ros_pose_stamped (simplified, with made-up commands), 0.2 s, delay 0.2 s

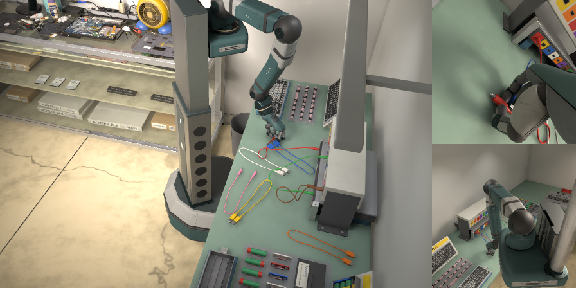R 194 -313 -3, -9 -4 -100, 48 -88 0, 0, tips 18 35 106, 19 56 108, 6 43 68. Base. Camera -495 -1496 1255, 24 68 -69, 95 -33 0
pose: {position: {x: 0.1943, y: -0.3128, z: -0.0028}, orientation: {x: 0.967, y: 0.249, z: -0.047, w: 0.011}}
gripper: {position: 0.0001}
thumb: {thumb_x: 0.0176, thumb_y: 0.0345, thumb_z: 0.1058}
index: {index_x: 0.0186, index_y: 0.0560, index_z: 0.1080}
middle: {middle_x: 0.0065, middle_y: 0.0433, middle_z: 0.0683}
base: {forward: 0.0000, left: 0.0000, turn_left: 0.000}

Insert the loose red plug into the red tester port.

pose: {position: {x: 0.2027, y: -0.3062, z: -0.0039}, orientation: {x: 0.981, y: 0.193, z: -0.002, w: 0.003}}
gripper: {position: 0.0000}
thumb: {thumb_x: 0.0180, thumb_y: 0.0403, thumb_z: 0.1034}
index: {index_x: 0.0197, index_y: 0.0503, index_z: 0.1052}
middle: {middle_x: 0.0065, middle_y: 0.0433, middle_z: 0.0644}
